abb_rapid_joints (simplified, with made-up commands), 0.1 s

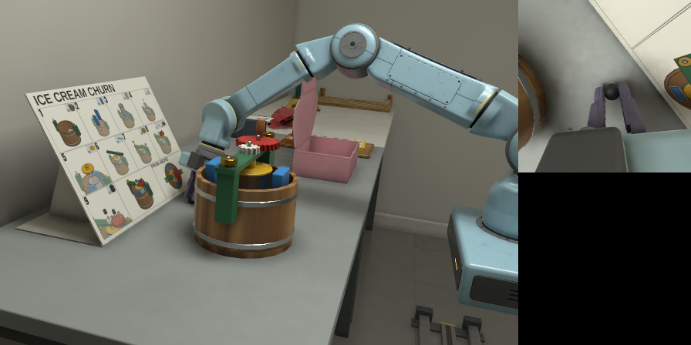R joints 12 65 21 67 -11 47 -78, 749 38 23, 19 32 -93, 87 -50 0, 19. Torso joints 515. Base. Camera 320 1040 407, 26 -92 -28, -95 -29 7
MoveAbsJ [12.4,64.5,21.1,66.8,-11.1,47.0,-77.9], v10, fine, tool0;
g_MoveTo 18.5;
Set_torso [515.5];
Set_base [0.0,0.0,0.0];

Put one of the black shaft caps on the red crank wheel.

MoveAbsJ [12.4,62.0,21.1,66.9,-11.5,49.6,-78.0], v150, fine, tool0;
g_MoveTo 8.7;
Set_base [0.0,0.2,0.0];
